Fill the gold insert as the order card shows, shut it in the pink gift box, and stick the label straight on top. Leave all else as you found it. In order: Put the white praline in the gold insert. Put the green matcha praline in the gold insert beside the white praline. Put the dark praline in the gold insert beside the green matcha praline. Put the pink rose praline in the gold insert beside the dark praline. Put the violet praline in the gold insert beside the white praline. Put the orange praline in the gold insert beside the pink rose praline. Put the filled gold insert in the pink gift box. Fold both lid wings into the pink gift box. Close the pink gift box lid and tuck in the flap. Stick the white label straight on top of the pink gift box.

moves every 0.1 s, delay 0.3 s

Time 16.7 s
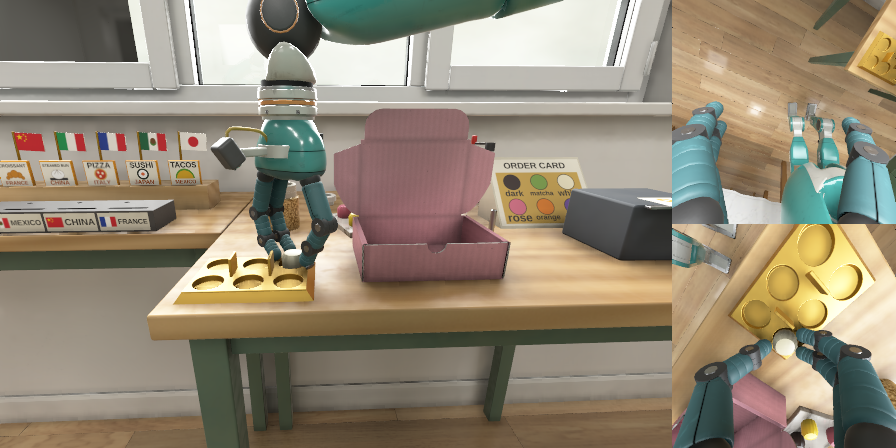C517 R486535334500600500424499565026t500478645i512521647m488521647e560462330 L419482283500600499592500539126t500575645i512426647m488426647e372443227 E477518

R494475533t500497500m500501499
R491478543
R492482547
R497484548
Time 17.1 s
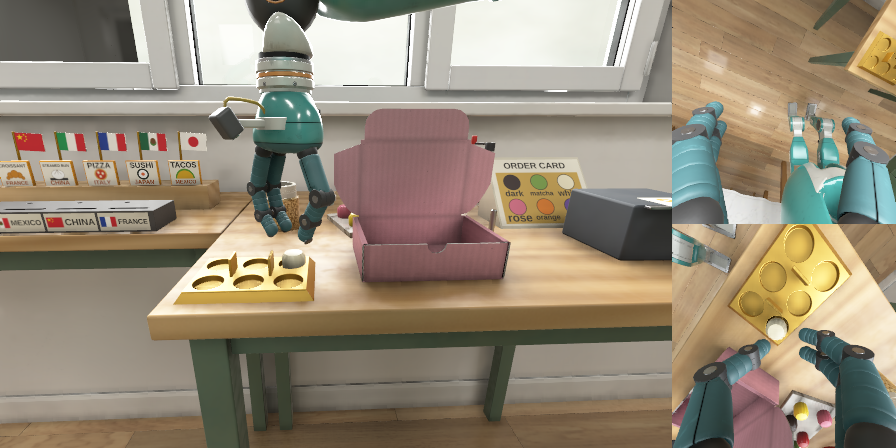C517 R485527339500600501424500565032t500476645i512524647m488525647e560459330 L419482283500600499592500539126t500575645i512426647m488426647e372443227 E477518

R504485548e485496499
R516489545e494496499
R528494540e504498500
R538498535
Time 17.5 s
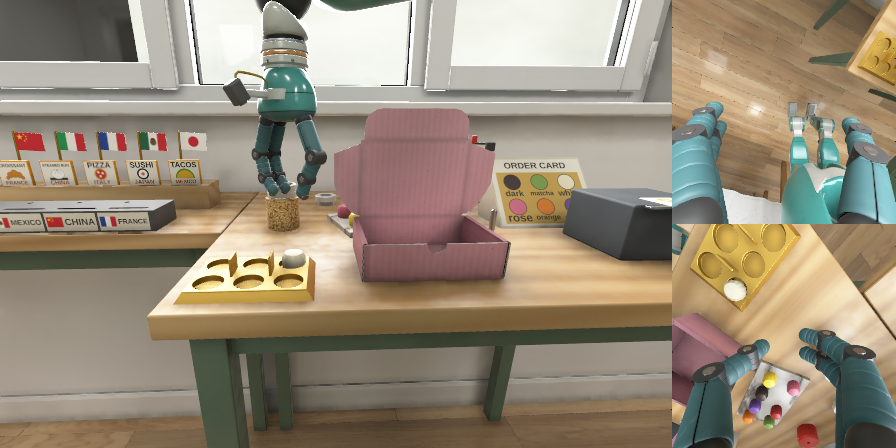C517 R482519359500600500424500565032t500475645i512524646m488525646e552458330 L419482283500600499592500539126t500575645i512426647m488426647e372443227 E477518

R544500531
R546503526
R546505525
R547506524
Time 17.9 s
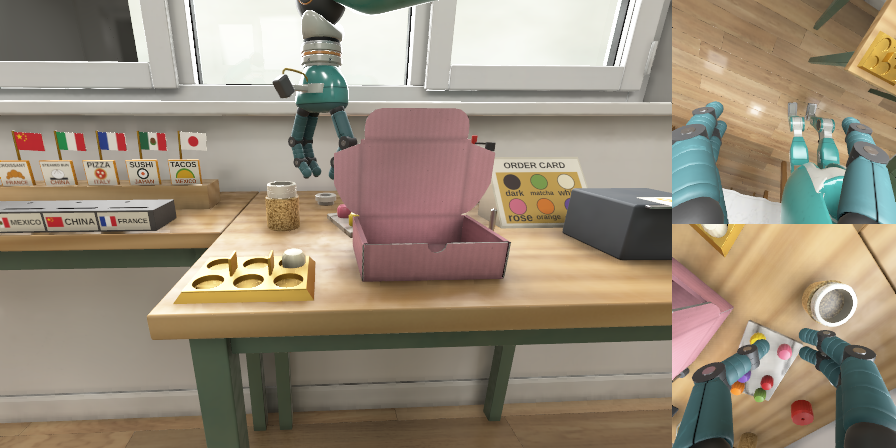C517 R495517376500600500424500565032t500475645i512524646m488525646e553457330 L419482283500600499592500539126t500575645i512426647m488426647e372443227 E477518

R546507523e517503498
R545508522e513501498
R543508520
R534506515
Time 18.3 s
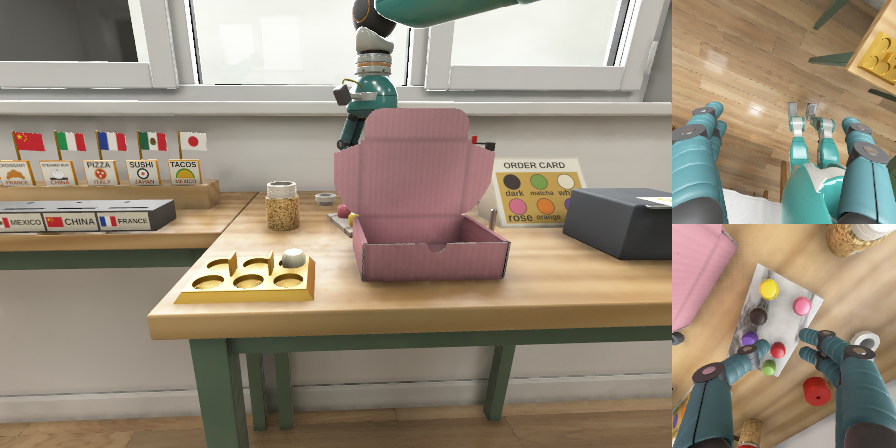C517 R514519387500600500424500565032t500475645i512524646m488525646e562460330 L419482283500600499592500539126t500575645i512426647m488426647e372443227 E477518

R523505510
R511503505
R504501502
hold
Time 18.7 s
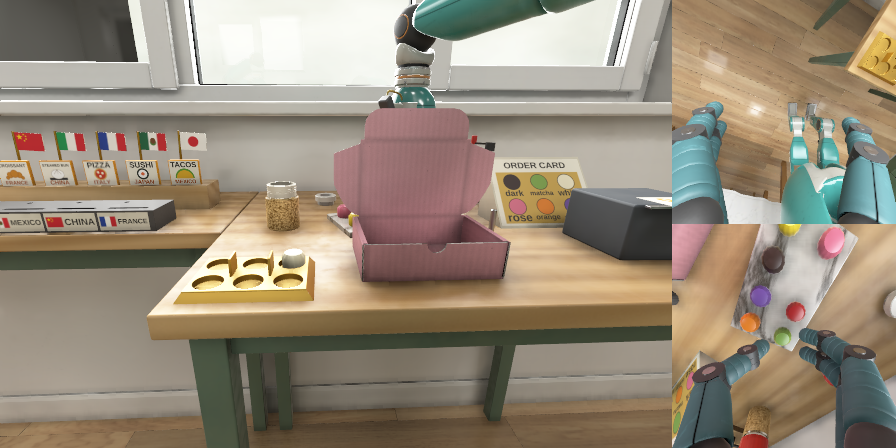C517 R530522395500600500424500565032t500475645i512524646m488525646e566461329 L419482283500600499592500539126t500575645i512426647m488426647e372443227 E477518

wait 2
R500506501
R500513501
R500520501
R501523501t500503500i500497500m500497500
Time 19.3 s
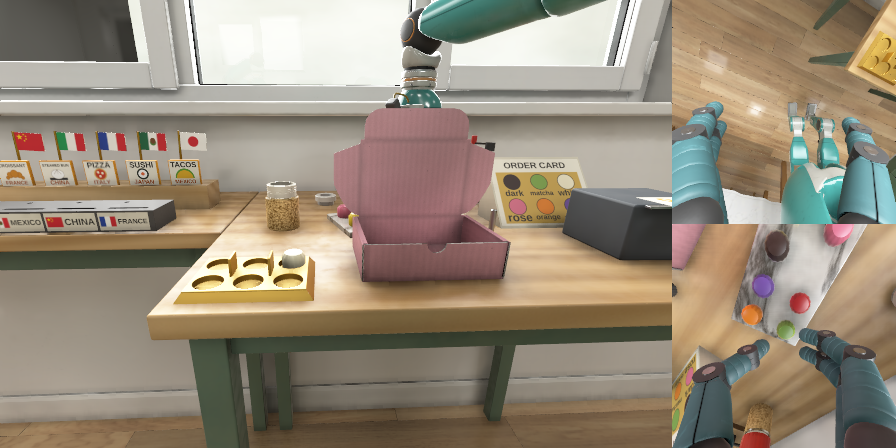C517 R532523396500600500424500565032t500475645i512524646m488525646e567462329 L419482283500600499592500539126t500575645i512426647m488426647e372443227 E477518

R501521500t500504500i500496500m500491500
R500515500m500496500
R499508500t500504500i500496500m500496500
Rt500504500i500496500m500496500
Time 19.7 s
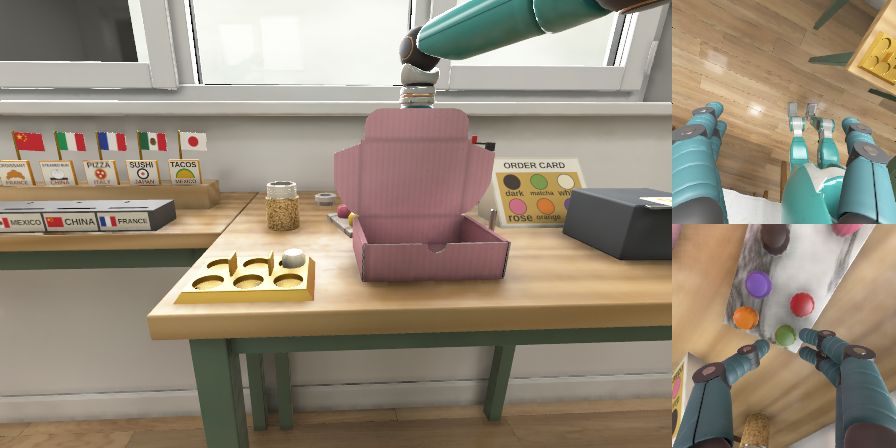C517 R532530396500600500424500565031t500476645i512524646m488524646e566466329 L419482283500600499592500539126t500575645i512426647m488426647e372443227 E477518

Rt500504500
Rt500501500i500499500m500499500
R500498500t500503499i500498499m500498499
R500490500
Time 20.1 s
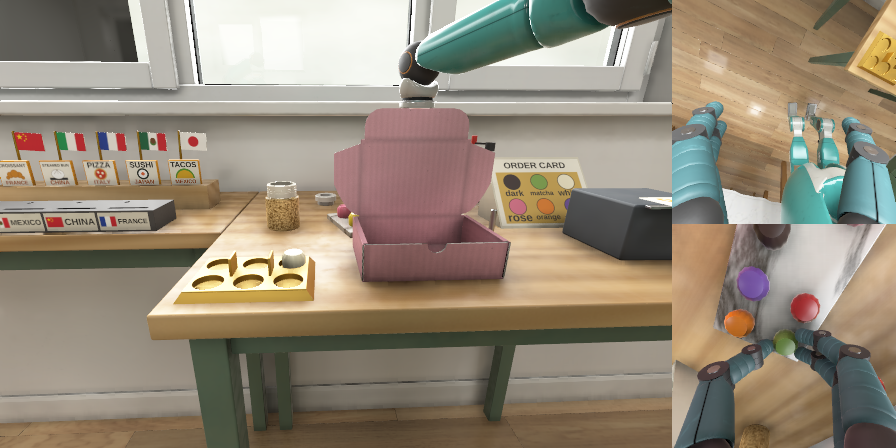C517 R532534396500600500424500565022t500480645i512520646m488518647e566468330 L419482283500600499592500539126t500575645i512426647m488426647e372443227 E477518

R497479499500501500500t500505498i500496499m500497499
R487469493500505500500
R476464486500508500500e501478499
R466468480500511500500t500504499m500497499e498478499
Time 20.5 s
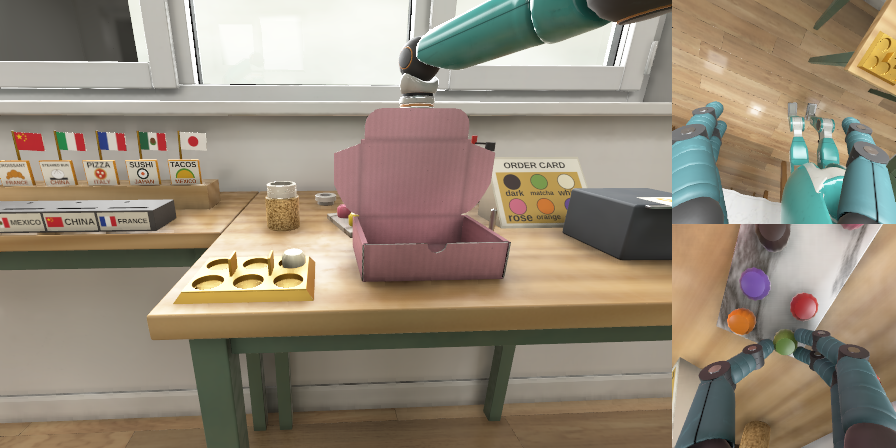C517 R532531396500600500424500565021t500480645i512519646m488518646e566467329 L419482283500600499592500539126t500575645i512426647m488426647e372443227 E477518

R459475476500512500500
R455483474499512500500
R454486473499511500500
R454489473499511500500
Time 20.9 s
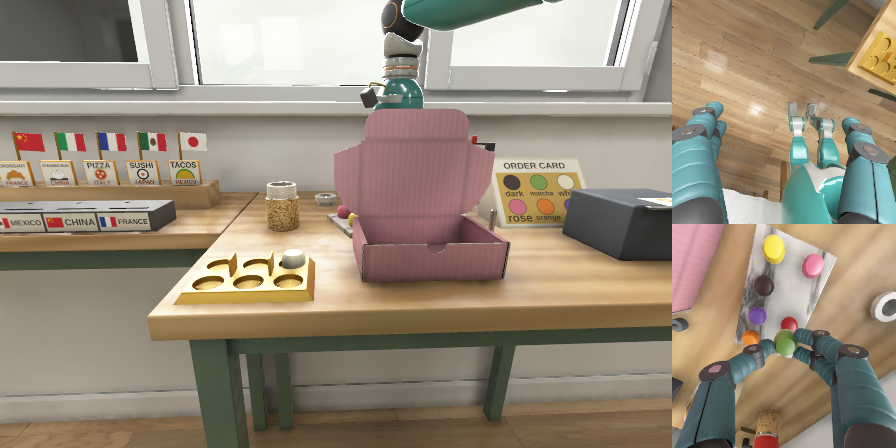C517 R521518390500600501433500574020t500481645i512519646m488518646e566459329 L419482283500600499592500539126t500575645i512426647m488426647e372443227 E477518

R454490472500511500500e480492501
R456493470500511500500e483492499
R459497467500511501500e485495500
R464505461499512501500e490499500
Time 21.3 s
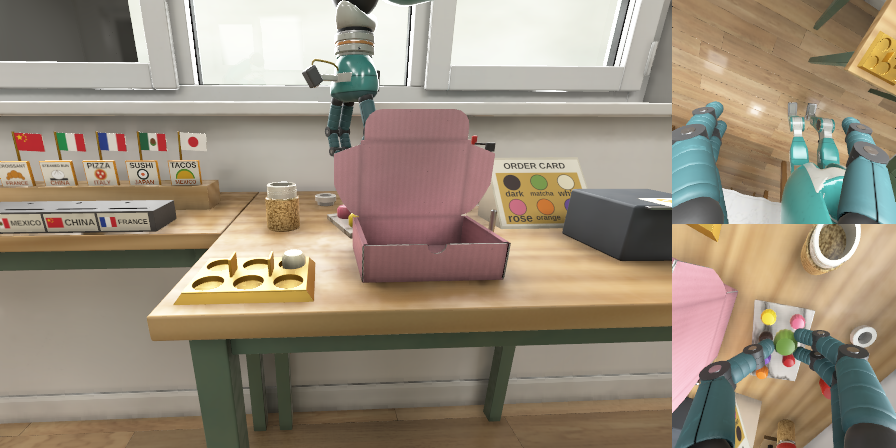C517 R502512378501600500446500584020t500481645i512519646m488518646e561456329 L419483283500600499592500539126t500575645i512426647m488426647e372443227 E477518

R471511457499512500500e494500500
R476515455500511500500
R480518454500511500500
R483520454499511500500
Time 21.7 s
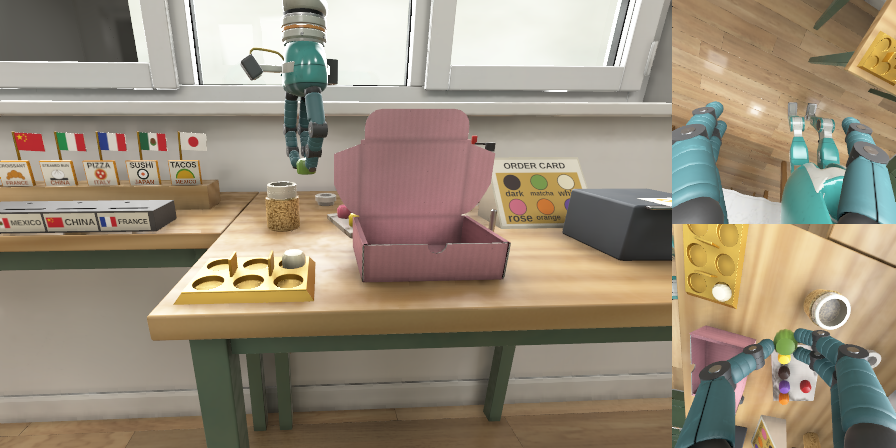C517 R486512362500600500461500592020t500481645i512519646m488518646e554454329 L419482283500600499592500539126t500575645i512426647m488426647e372444227 E477518

R485520456499511500500
R488515466500509500500
R491510476500506500500
R496505488
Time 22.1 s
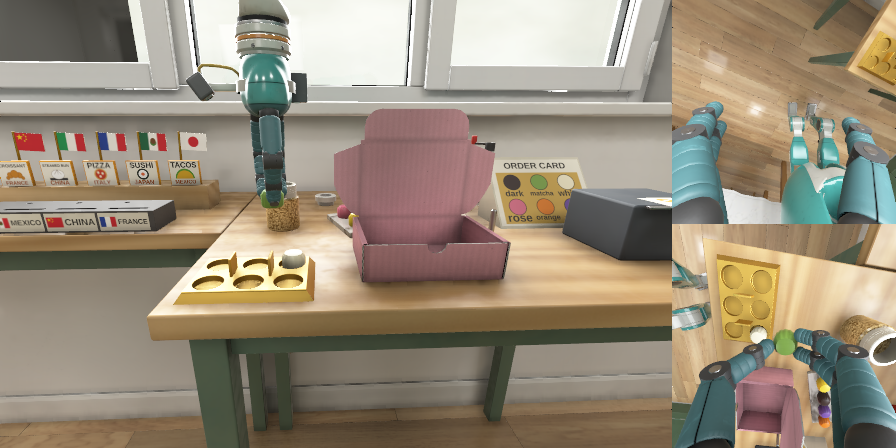C517 R478520342500600500476500597020t500481645i512519646m488518646e552455329 L419482283500600499592500539126t500575645i512426647m488426647e372443227 E477518

R499502495499501500500
hold
hold
hold
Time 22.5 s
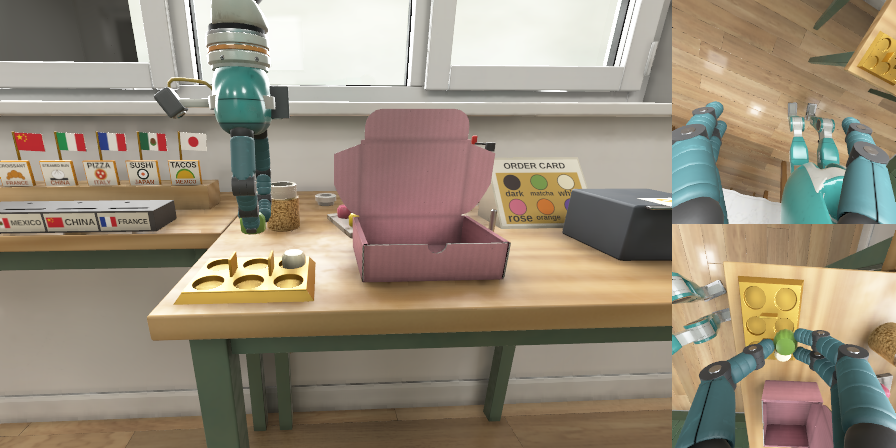C517 R475524333500600501483499599020t500481645i512519646m488518646e550457330 L419482283500600499592500539126t500575645i512426647m488426647e372443227 E477518

R501507500
R502514500
R502519500e500507501
R501521500e499507501
R501520500e498509501
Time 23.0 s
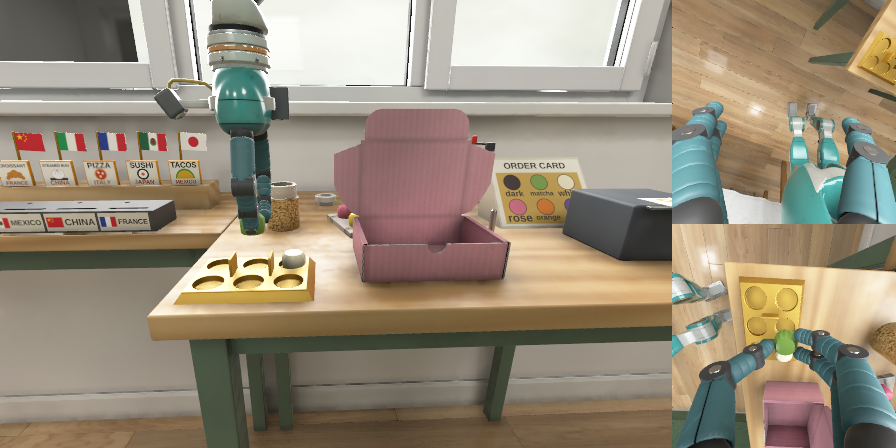C517 R475525333500600500484500599020t500481645i512519646m488518646e550457330 L419482283500600499592500539126t500575645i512426647m488426647e372443227 E477518

R500515500t500503499i500498499e500506500
R500508500t500501500i500499500m500499500e499504500
R500503500t500499500i500501500m500501500
Rt500498500i500502500m500502500
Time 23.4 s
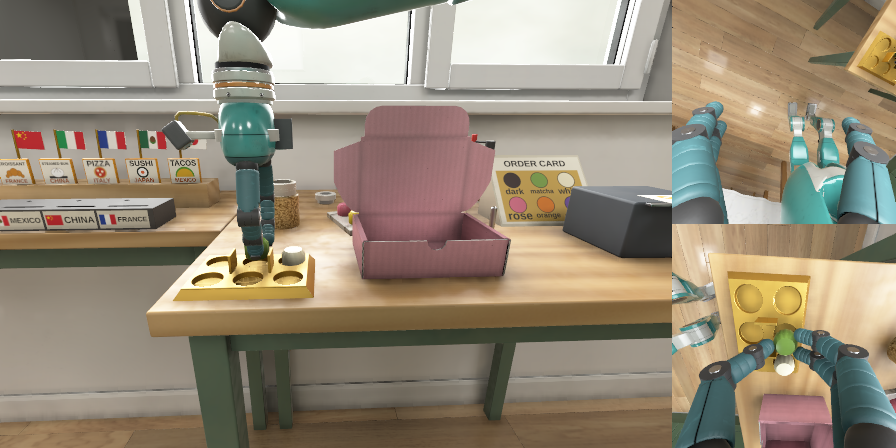C517 R476533333500600500484500599020t500481645i512519646m488518646e550460330 L419482283500600499592500539126t500575645i512426647m488426647e372443227 E477518

Rt500498500i500503500m500503500
hold
Rt500499500
hold
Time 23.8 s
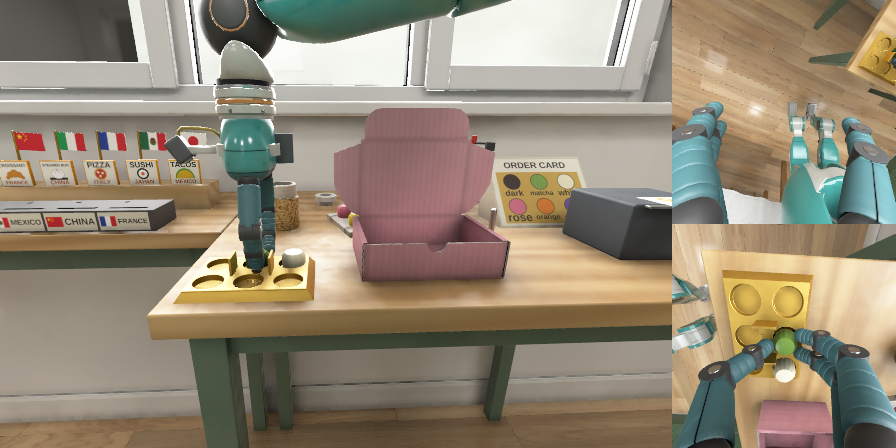C517 R476535333500600500484500599022t500479645i512520646m488518646e549462330 L419482283500600499592500539126t500575645i512426647m488426647e372443227 E477518

Ri500501500
Rm500501500
hold
hold
R500490500
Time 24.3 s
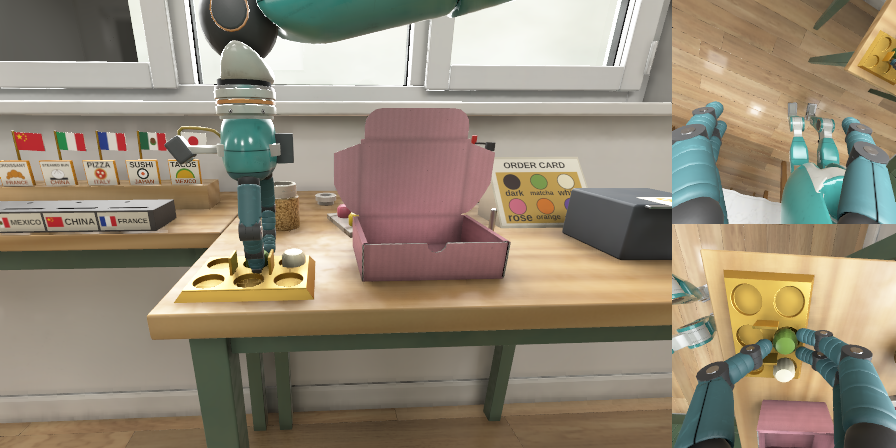C517 R476535333500600500484500599026t500478645i512522646m488520646e549462330 L419482283500600499592500539126t500575645i512426647m488426647e372443227 E477518

R501480503t500497500i500503500m500503500
R505474517i500502500
R510475532t500497500m500503500
R513477542
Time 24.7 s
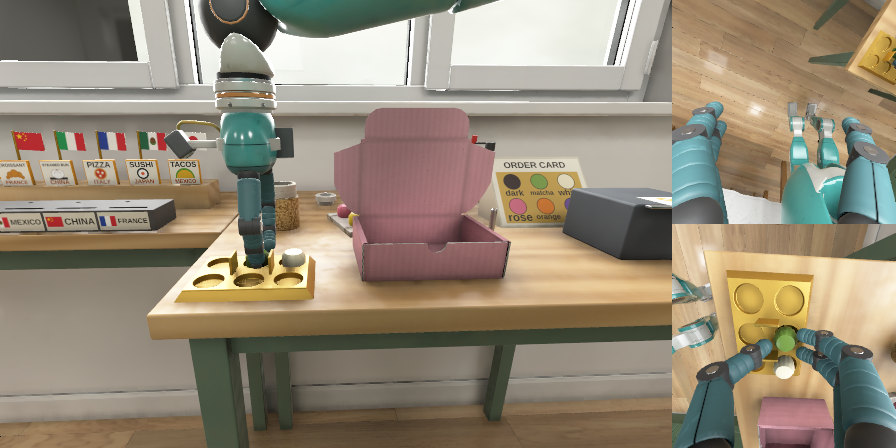C517 R476532333500600500484500599026t500478645i512522646m488521646e550461330 L419482283500600499592500539126t500575645i512426647m488426647e372443227 E477518

R515481546
R517484547e503494499
R519486547e501495499
R523490546e502497499
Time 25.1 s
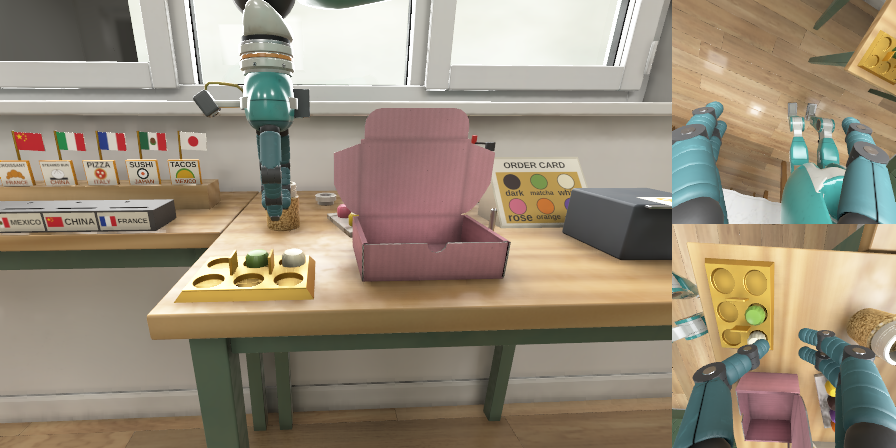C517 R480522347500600500484500599032t500475645i512524646m488524646e553457330 L419482283500600499592500539126t500575645i512426647m488426647e372443227 E477518

R528497541501500500500
R537504532
R545509521
R549510511
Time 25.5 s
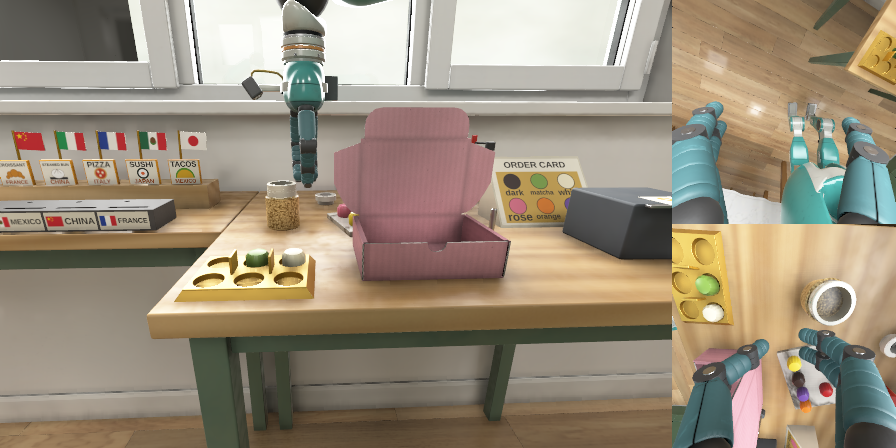C517 R488517367500600500484501599032t500475645i512524646m488524646e553455330 L419482283500600499592500539126t500575645i512426647m488426647e372443227 E477518

R548509504
R537506501
R524503500
R512502499e510497497
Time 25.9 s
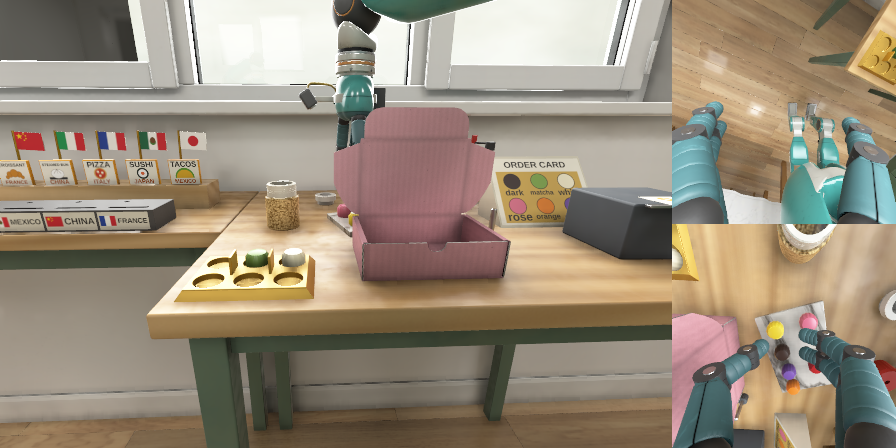C517 R507521375500600500484500599032t500475645i512524646m488524646e564457329 L419482283500600499592500539126t500575645i512426647m488426647e372443227 E477518

R505501500e504496498
R501500500
hold
hold
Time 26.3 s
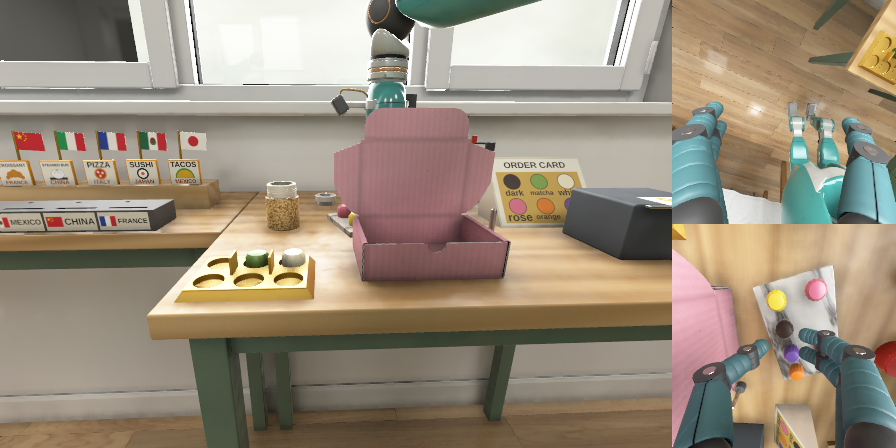C517 R517522375500600500484500599032t500475645i512524646m488524646e574458327 L419482283500600499592500540126t500575645i512426647m488426647e372443227 E477518

R500506500
R499513499
R499521499
R500524500t500504500i500497500m500497500
R500522500t500505500i500496500m500496500
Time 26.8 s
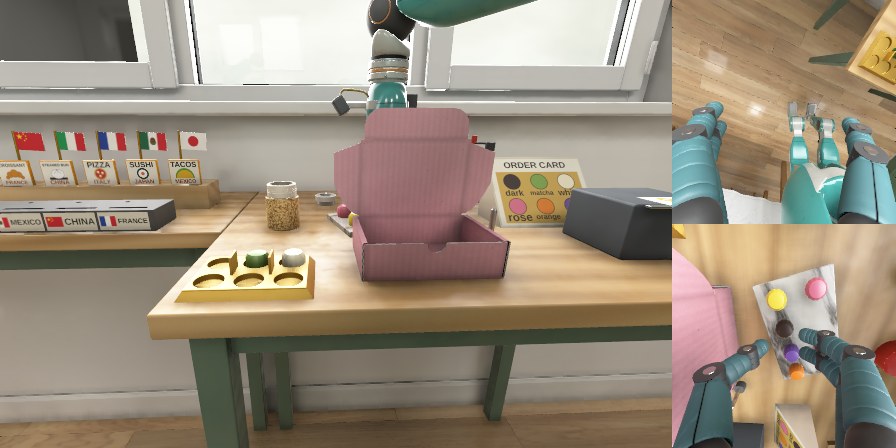C517 R517523376500600500484500599032t500475645i512524646m488524646e574457327 L419482283500600499592500539126t500575645i512426647m488426647e372443227 E477518

R500515500t500505500m500496500
R500508500t500505500i500496500m500496500
Rt500504500i500496500m500496500
Rt500500501i500496500m500496500
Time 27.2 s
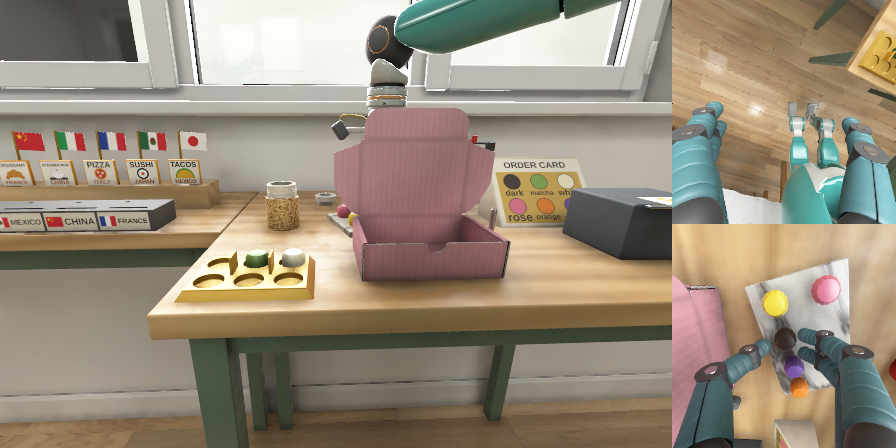C517 R516532375500600500484500599028t500477645i512522646m488522646e574461328 L419482283500600499592500539126t500575645i512426647m488426647e372443227 E477518

Rt500502499i500499500m500499500
R500498500t500505498i500498499m500498499
R499489500i500499499
R496477500t500506498i500497499m500497499
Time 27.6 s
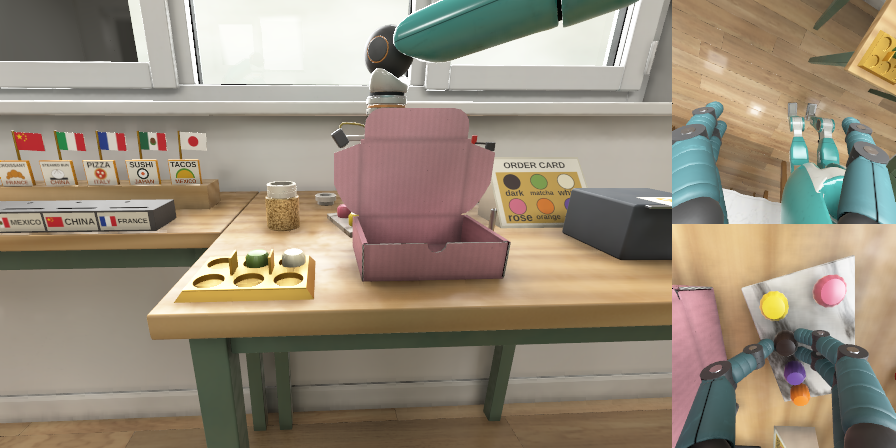C517 R516534375500600500484500599022t500480646i512519647m488519647e573462328 L419482283500600499592500539126t500575645i512426647m488426647e372443227 E477518

R483467500
R468464500m500496499e474485504
R454470497t500504499e463488505
R449479492e458492505
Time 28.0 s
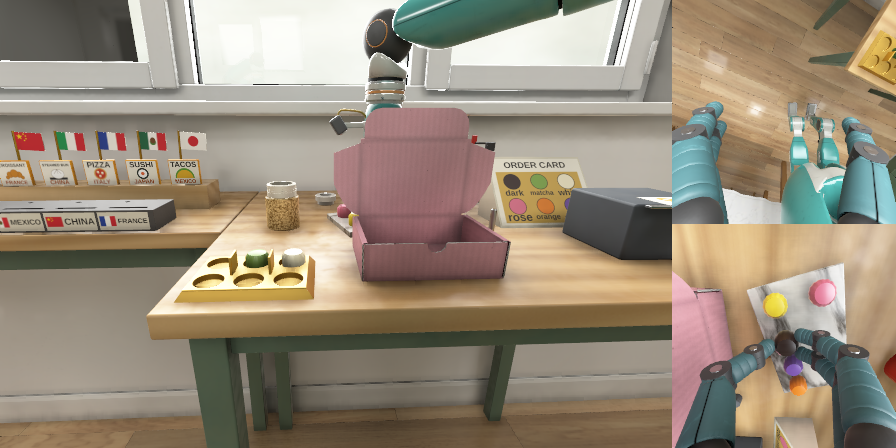C517 R515528375500600500484500599020t500482645i512519646m488519646e573461328 L419482283500600499592500539126t500575645i512426647m488426647e372443227 E477518

R449488482e465496502
R452494473e473497500
R458501463e480498500
R462505457e485497499
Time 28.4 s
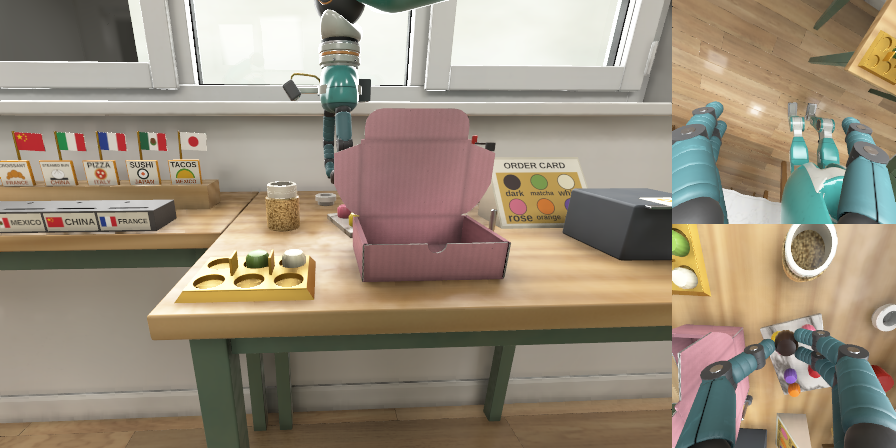C517 R496516373500600500484500599020t500482645i512519646m488519646e560456329 L419482283500600499592500539126t500575645i512426647m488426647e373443227 E477518

R467509454
R470511453
R471514453
R472513457
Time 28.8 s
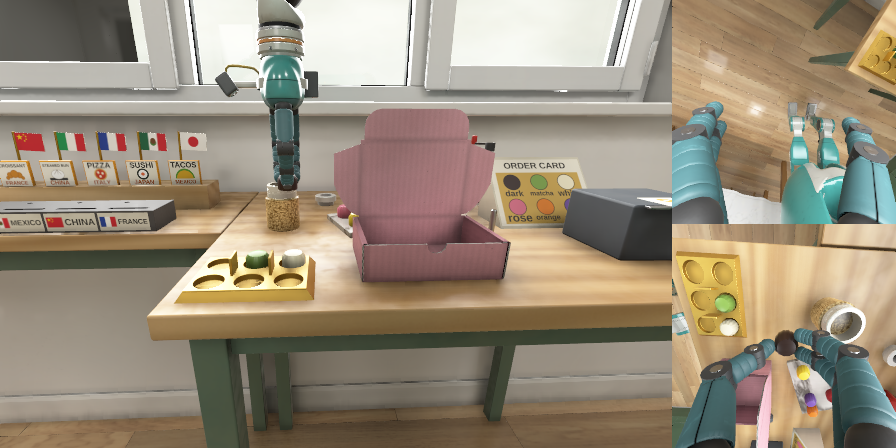C517 R479517356500600501484499599020t500482645i512519646m488519646e550455329 L419482283500600499592500539126t500575645i512426647m488426647e372444227 E477518

R478511466
R485507477e488499498
R492504488
R497501495
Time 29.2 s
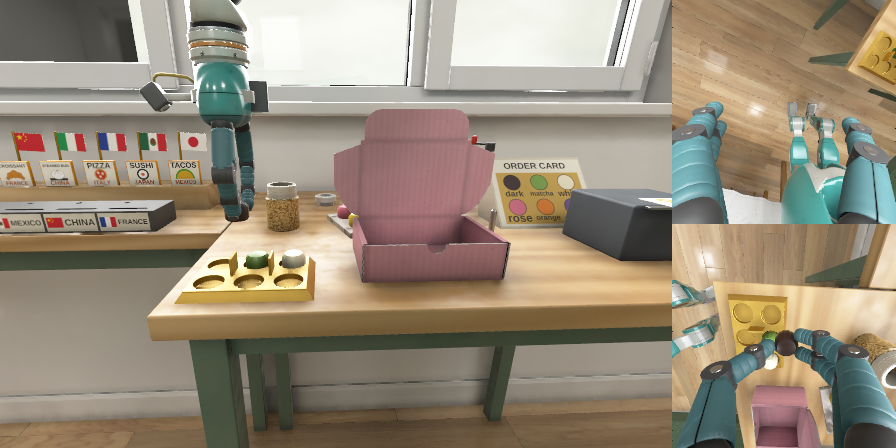C517 R467523337500600501484499599020t500482645i512519646m488519646e543457329 L419483283500600499592500539126t500575645i512426647m488426647e372443227 E477518

hold
hold
hold
R501507501
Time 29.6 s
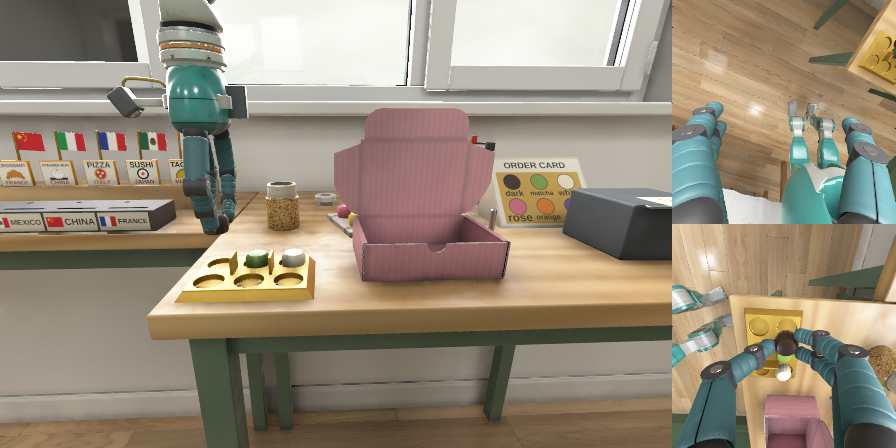C517 R465524332500600501484499599020t500482645i512519646m488519646e539456328 L419482283500600499592500539126t500575645i512426647m488426647e372443227 E477518

R501514501
R501519501
R500520501
R501519501
R500515501t500503499m500497499
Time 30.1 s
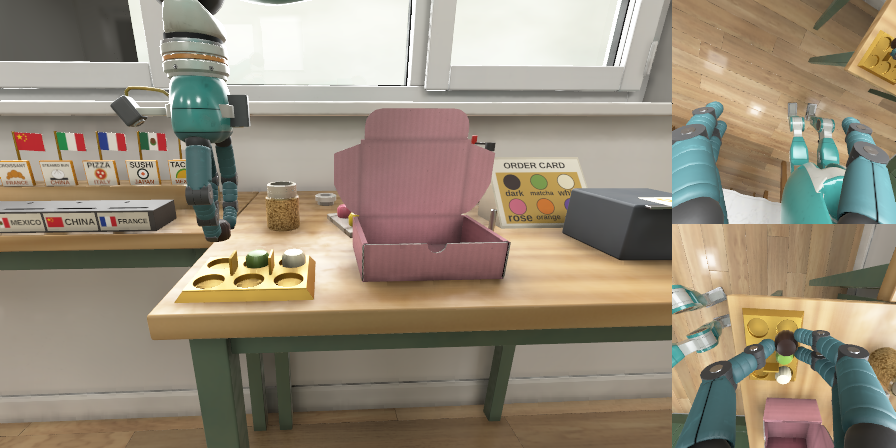C517 R465527332500600500484500599020t500482645i512519646m488519646e539458329 L419482283500600499592500539126t500575645i512426647m488426647e372443227 E477518

R500509500t500501500i500499500m500499500
Rt500499500i500501500m500501500
Rt500498500i500502500m500502500
Rt500497500i500503500m500503500
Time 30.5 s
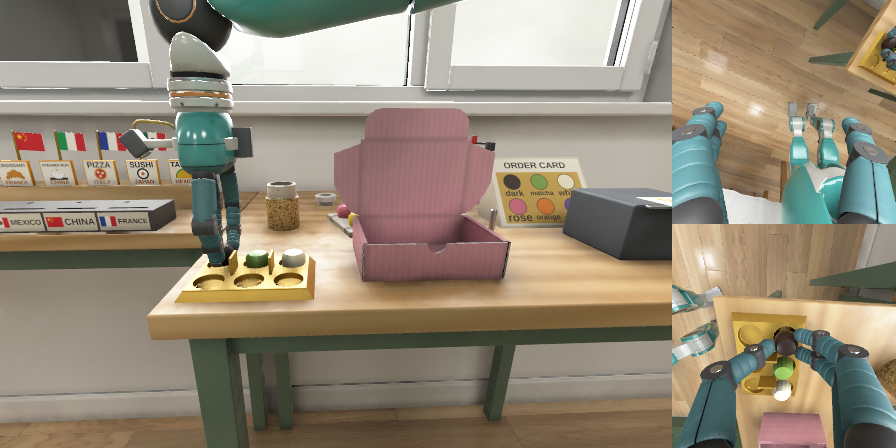C517 R465534333500600500484500599020t500482645i512519646m488519646e539462329 L419482283500600499592500539126t500575645i512426647m488426647e372443227 E477518

hold
Ri500501500
hold
Ri500499500m500499500
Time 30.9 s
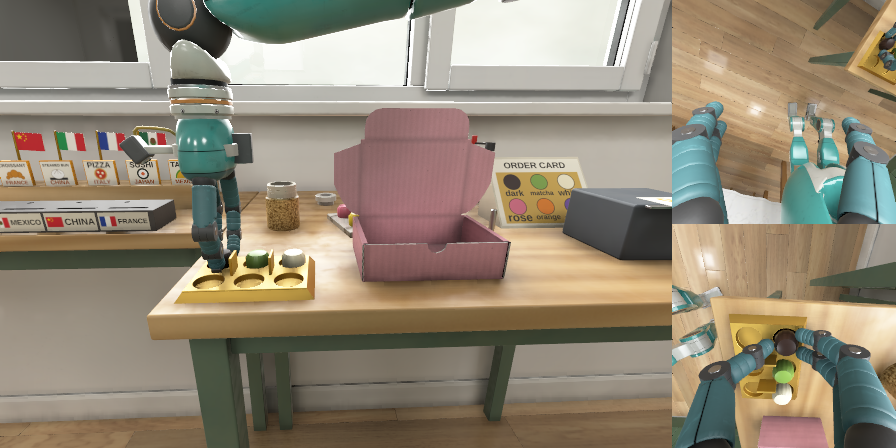C517 R465535333500600500484500599024t500480645i512521646m488521646e539463329 L419482283500600499592500539126t500575645i512426647m488426647e372443227 E477518

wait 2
R501489501t500498500i500502500m500502500
R503478504500498500500t500496500
R512474519500492500500i500503500
R521478536500487500500
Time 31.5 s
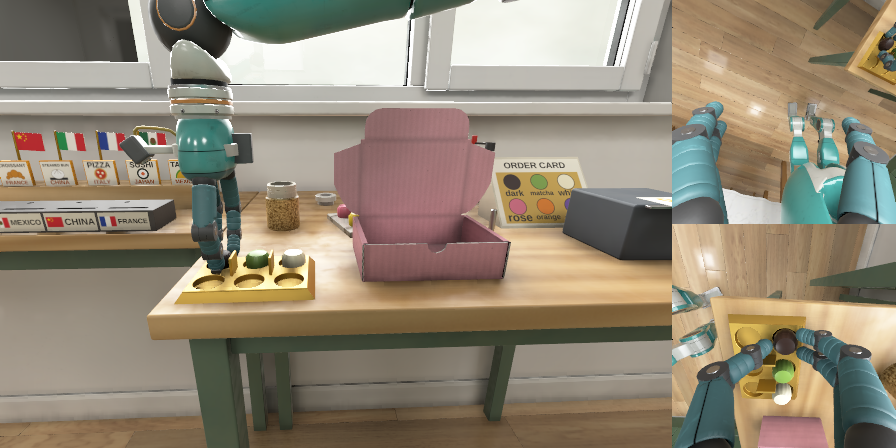C517 R465535333500600500484500599026t500478646i512521646m488521646e539463329 L419482283500600499592500539126t500575645i512426647m488426647e372443227 E477518

R527481546499485500500m500501500e520491501
R529483547499485500500
R528483547500485500500
R528486546501485500500
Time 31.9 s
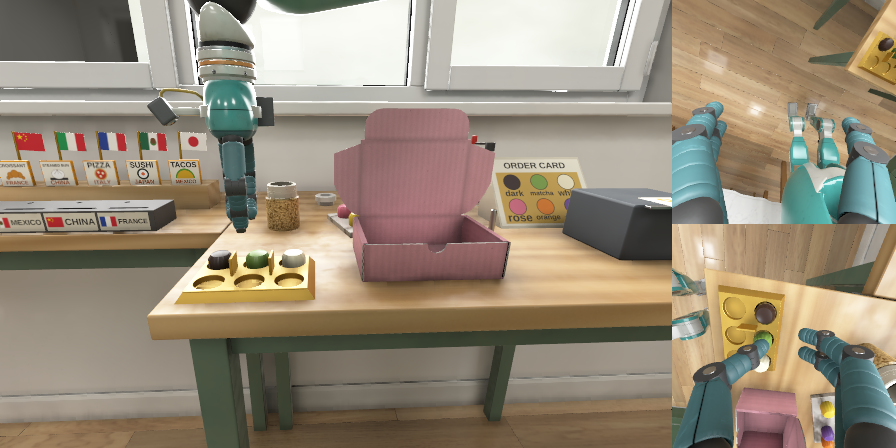C517 R471525343500600500471500596032t500475646i512524646m488524647e544459329 L419482283500600499592500539126t500575645i512426647m488426647e372443227 E477518

R530489546501485500500
R534495545501485500500
R537504541500485500500e509504500
R538511535500486500500e509506501
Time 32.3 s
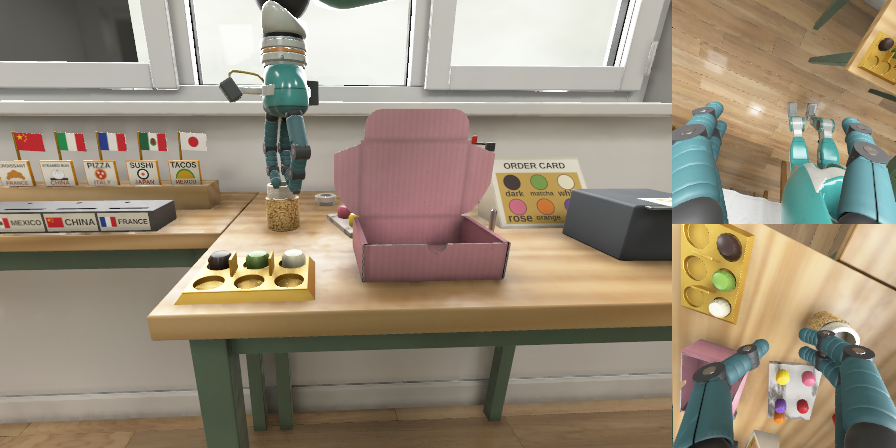C517 R483518363500600500451500587033t500474646i512524647m488524647e550457330 L419482283500600499592500539126t500575645i512426647m488426647e372443227 E477518

R531512526501489500500e507506502
R520510517501493500500
R510506509501496500500
R504502504
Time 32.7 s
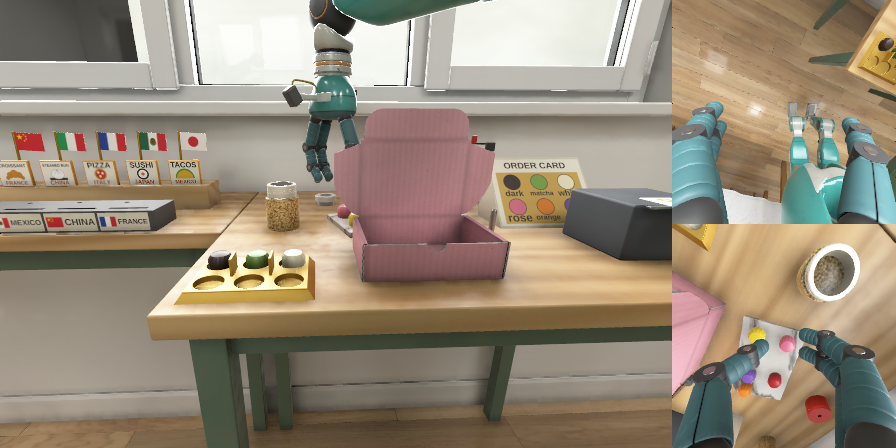C517 R498520380500600499434500575033t500474646i512524647m488524647e553459330 L419482283500600499592500539126t500575645i512426647m488426647e372443227 E477518

hold
hold
hold
R500506501
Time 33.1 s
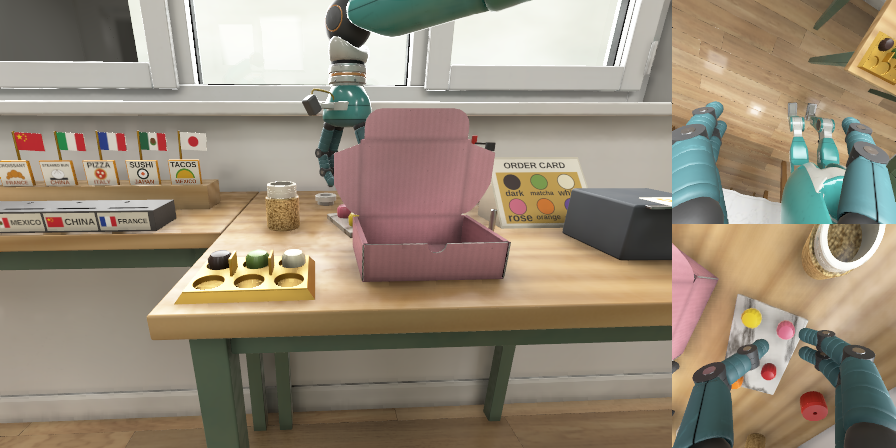C517 R502522384500600500430500571033t500474646i512524647m488524647e555461330 L419482283500600499592500539126t500575645i512426647m488426647e372443227 E477518

R501513502
R501521502
R500525502t500504500i500496500m500496500
R500522501t500505500i500495500m500495500
R500516500t500505500m500495500
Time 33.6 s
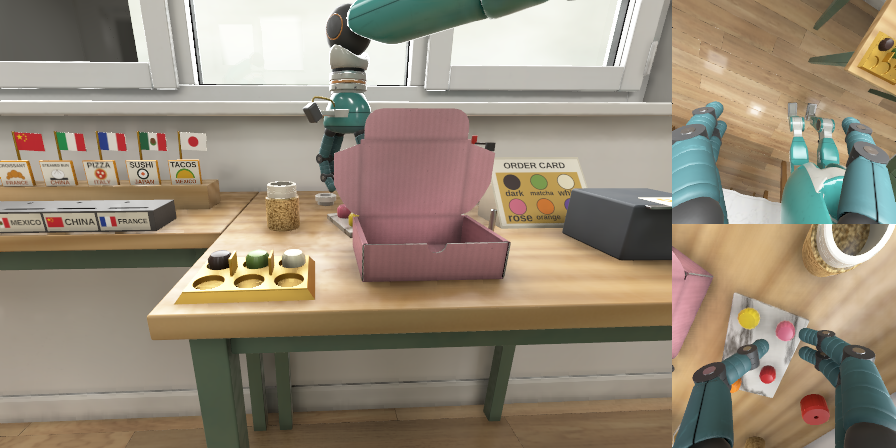C517 R502526384500600500430499572033t500474646i512524647m488524647e554462330 L419482283500600499592500539126t500575645i512426647m488426647e372443227 E477518

R500508500t500505500i500495500m500495500
Rt500502500i500498500m500498500
R500500500500500499500t500503499i500498499
Rt500504498i500497499m500498499
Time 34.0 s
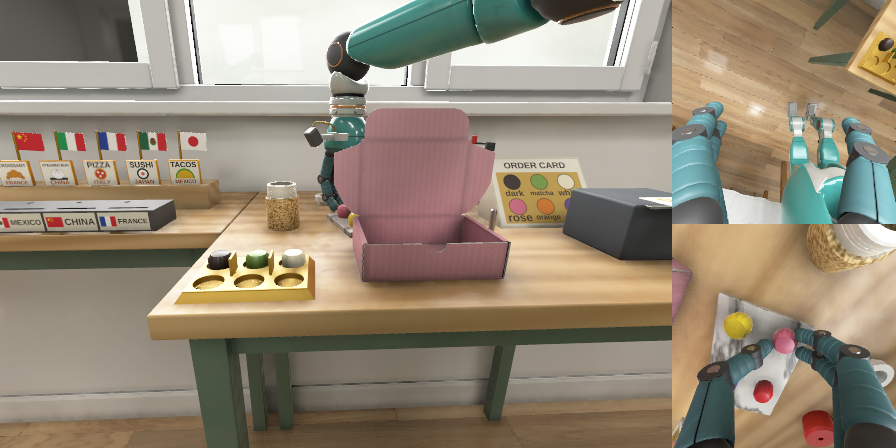C517 R502534385499600500430499571024t500479646i512520647m488520647e553467330 L419482283500600499592500539126t500575645i512426647m488426647e372443227 E477518

Rt500505498i500496499m500497499
R500498500
R500490500i500495499
R498480498t500503499i500496499
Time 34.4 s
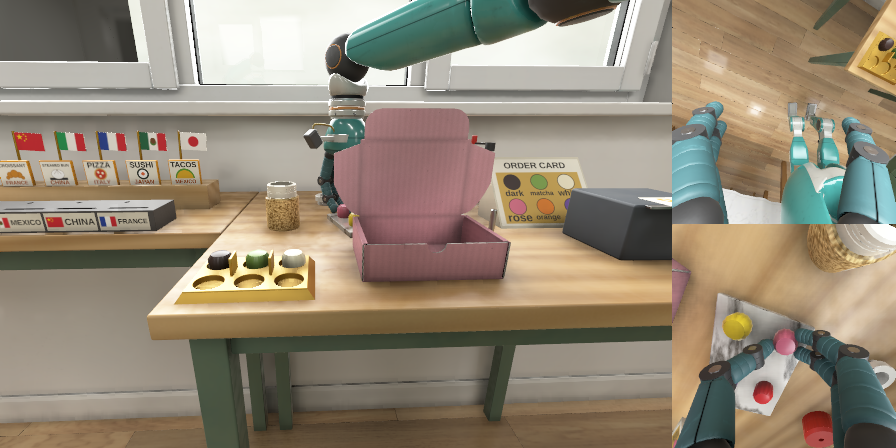C517 R502534385500600500430500571021t500481645i512520646m488518646e553467330 L419482283500600499592500539126t500575645i512426647m488426647e372443227 E477518

R491469492500498501500
R484463485500496501500e501478499
R475465477500494500500
R469473471499493500500
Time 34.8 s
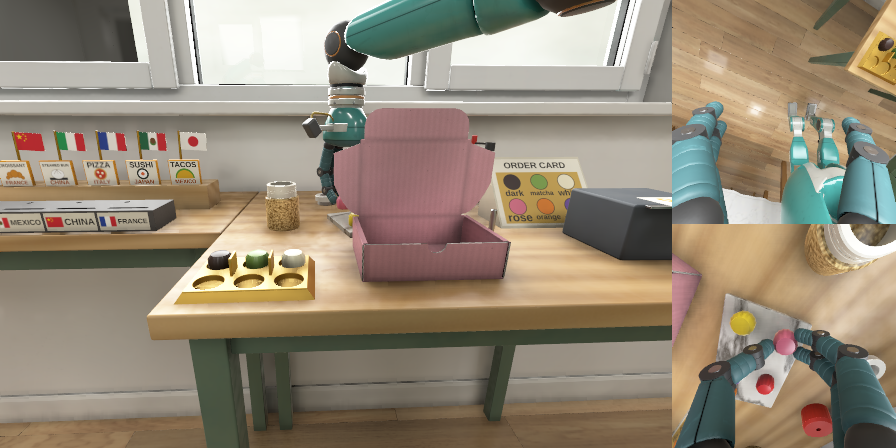C517 R501529384500600500430500571020t500481645i512519647m488518646e553465330 L419482283500600499592500539126t500575645i512426647m488426647e372443227 E477518

R466483466499493500500
R467491463500494500500
R471499459500494500500e495494499
R476504456499494500500
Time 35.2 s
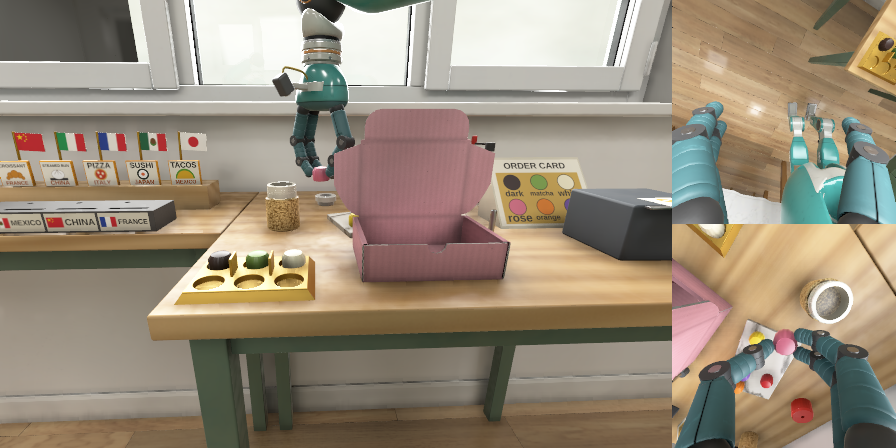C517 R490515373500600500424500565020t500481645i512519647m488518646e552457330 L419482283500600499592500539126t500575645i512426647m488426647e372443227 E477518

R480508453499493500500
R481510453500493500500
R481512454500494500500
R480512454499494500500
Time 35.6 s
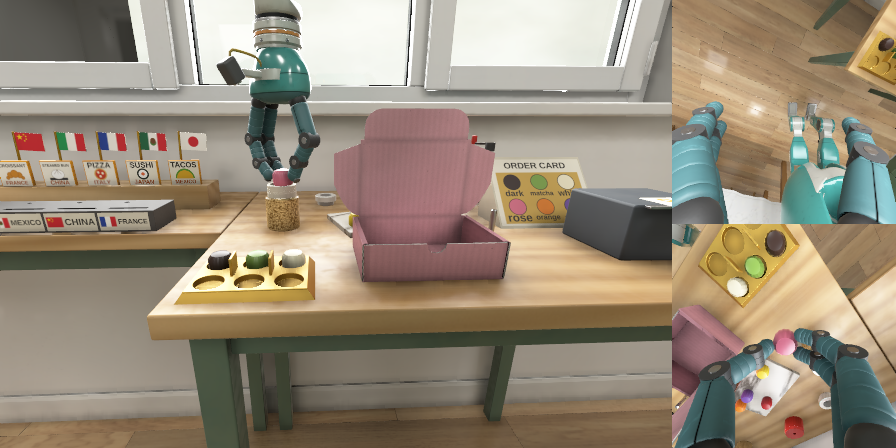C517 R479515355500600500418500557020t500481645i512519647m488518646e550455329 L419482283500600499592500539126t500575645i512426647m488426647e372443227 E477518

R480512455499494500500e484502499
R480512458499494500500e481500498
R484509468500495500500e483501498
R489506479500497500500
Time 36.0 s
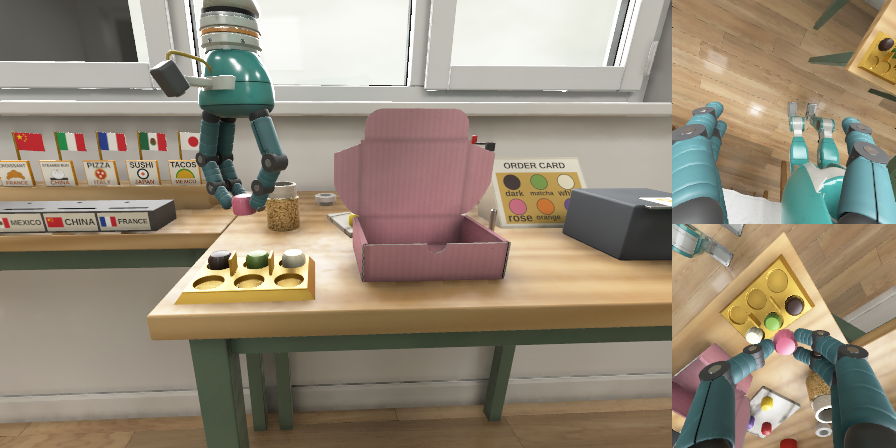C517 R471520335500600500413500549020t500481645i512519647m488518646e547456329 L419482283500600499592500539126t500575645i512426647m488426647e372443227 E477518

R494503489
R498501496499499501500
hold
hold
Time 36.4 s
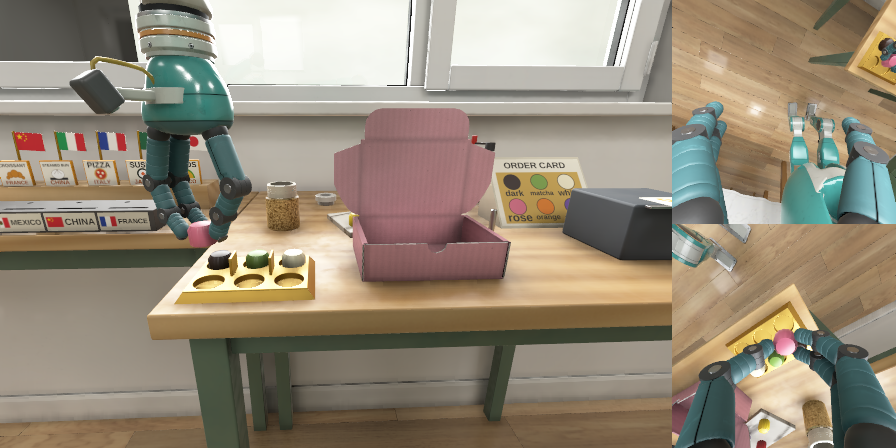C517 R466524322501600501410500544020t500481645i512519647m488518646e540457329 L419482283500600499592500539126t500575645i512426647m488426647e372443227 E477518

R500500500
hold
R500501500
R502506501
R503513502
R503519502
